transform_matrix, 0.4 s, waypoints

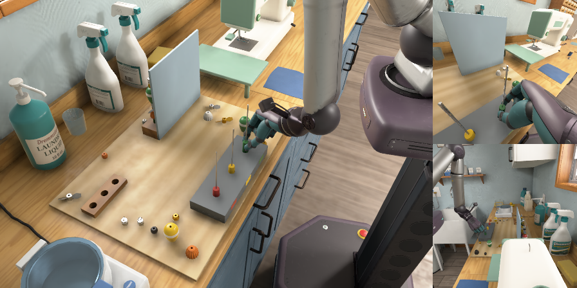R 406 98 949, 48 16 -86, 34 -94 1, 3, tips 15 34 124, 15 61 125, 7 44 64, -10 42 57, -22 41 52. Base. Camera 338 780 1608, 15 -70 -70, -98 -22 0
matrix: 0.811 0.341 0.475 0.406 0.300 -0.940 0.162 0.098 0.502 0.011 -0.865 0.949; gripper: 0.003; thumb: 0.015 0.034 0.124; index: 0.015 0.061 0.125; middle: 0.007 0.044 0.064; ring: -0.010 0.042 0.057; little: -0.022 0.041 0.052
base: 0.000 0.000 0.000

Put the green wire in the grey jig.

matrix: 0.811 0.340 0.476 0.406 0.299 -0.940 0.163 0.098 0.503 0.010 -0.865 0.938; gripper: 0.000; thumb: 0.016 0.041 0.122; index: 0.016 0.054 0.123; ring: -0.010 0.041 0.058; little: -0.021 0.041 0.052
